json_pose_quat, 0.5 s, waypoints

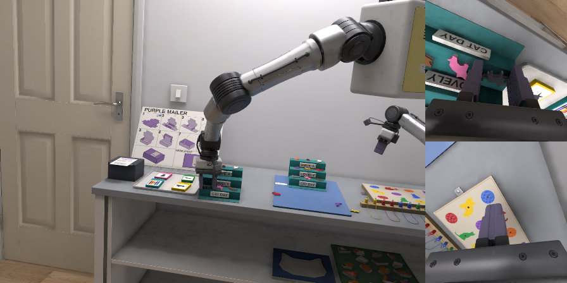R 307 -327 936, 23 15 -96, 53 -85 -1, 0. L 427 456 807, 3 -2 -100, 35 94 -1, 38. Base. Camera -807 1117 1250, 86 -47 -19, -46 -88 7
{"right": {"position": [0.307, -0.327, 0.936], "rotation": [0.041, -0.953, -0.270, -0.132], "gripper": 0.000}, "left": {"position": [0.427, 0.456, 0.807], "rotation": [0.015, 0.179, 0.984, -0.008], "gripper": 0.038}, "base": [0.000, 0.000, 0.000]}

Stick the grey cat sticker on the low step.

{"right": {"gripper": 0.001}, "left": {"position": [0.427, 0.456, 0.802], "rotation": [0.016, 0.179, 0.984, -0.009], "gripper": 0.035}}
